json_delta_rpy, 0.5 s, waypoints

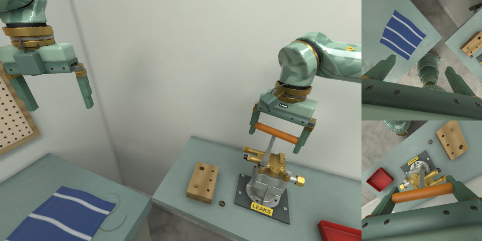R 477 -295 1127, 0 0 -100, 77 64 0, 104. L 516 221 1239, 0 0 -100, 0 -100 0, 110. Base. Camera 150 -10 1411, 84 -9 -54, -11 -99 0

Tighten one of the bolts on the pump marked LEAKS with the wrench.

{"right": {"position": {"x": 0.0, "y": -0.1, "z": -6.7}, "rotation": {"roll": 0.2, "pitch": 0.0, "yaw": 12.1}, "grip": 0.85}, "left": {"position": {"x": 0.0, "y": 0.1, "z": 0.0}}}
